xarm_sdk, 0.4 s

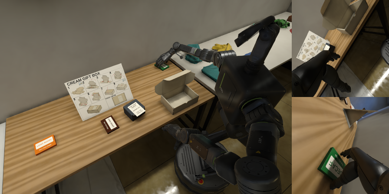R 356 -726 30, 32 -32 -89, 77 64 5, 96, tips 15 -12 123, 21 103 125, 4 106 125, -13 106 122, -28 104 102. L 362 148 126, 24 3 -97, -23 97 -2, 96, tips 15 12 123, 21 -104 125, 4 -106 125, -12 -107 121, -28 -104 102. Base. Camera 472 605 943, 4 -69 -72, -100 -1 -4
right.set_servo_cartesian([355.6, -725.6, 29.8, 177.1, 26.5, 128.3])
right.set_gripper_position(850)
right.move_thumb(14.9, -12.5, 122.8)
right.move_index(20.6, 103.0, 125.1)
right.move_middle(4.3, 105.8, 125.3)
right.move_ring(-12.9, 106.4, 121.5)
right.move_little(-27.8, 104.2, 102.3)
left.set_servo_cartesian([362.4, 147.8, 126.3, -178.7, 13.7, -166.6])
left.set_gripper_position(850)
left.move_thumb(14.8, 11.8, 122.6)
left.move_index(21.2, -104.3, 124.7)
left.move_middle(4.1, -106.5, 125.5)
left.move_ring(-12.1, -106.9, 121.2)
left.move_little(-28.1, -104.1, 102.4)
base.move(0.0, 0.0, 0.0)

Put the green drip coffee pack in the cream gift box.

right.set_servo_cartesian([355.0, -726.0, 16.4, 177.1, 26.6, 128.3])
right.move_thumb(14.9, -12.6, 123.3)
right.move_index(20.7, 105.9, 124.0)
right.move_middle(4.3, 105.9, 125.3)
right.move_ring(-12.9, 106.5, 121.5)
right.move_little(-27.8, 104.5, 102.4)
left.set_servo_cartesian([362.2, 148.0, 126.4, -178.7, 13.7, -166.6])
left.move_thumb(14.8, 11.9, 122.6)
left.move_index(21.2, -106.0, 123.9)
left.move_middle(4.1, -106.7, 125.4)
left.move_ring(-12.1, -107.1, 121.1)
left.move_little(-28.2, -104.1, 102.4)
base.move(0.0, -0.1, 0.0)
